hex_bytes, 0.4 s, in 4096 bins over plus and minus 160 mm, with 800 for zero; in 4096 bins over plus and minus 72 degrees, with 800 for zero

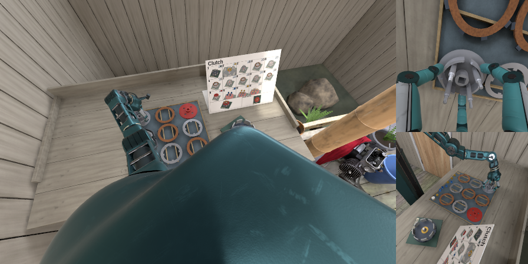R -336 720 471, 0 100 0, -4 0 -100, 80, tips 0 -48 152, 42 24 152, -42 24 152. Base. Head -53 63. Camera 776, 0 89 46, 100 0 0

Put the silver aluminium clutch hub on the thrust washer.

A3C83865F8067FC8B68EC800800800800800800800800800800800800800800
